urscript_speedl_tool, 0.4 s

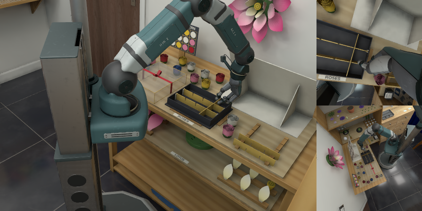R 306 747 1051, -64 73 -25, 69 68 25, 0, tips 48 49 117, 21 48 122, 5 34 87. Base. Camera 859, 3 59 80, 100 -5 0

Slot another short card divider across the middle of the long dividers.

speedl(in_tool([-0.112, 0.024, -0.019, 0.02, 0.44, 0.54]), a=5)
rq_move(255)
set_thumb([0.000, 0.000, 0.000])
set_index([0.000, 0.000, 0.000])
set_middle([0.000, 0.000, 0.000])
set_base([0.000, 0.000, 0.000])
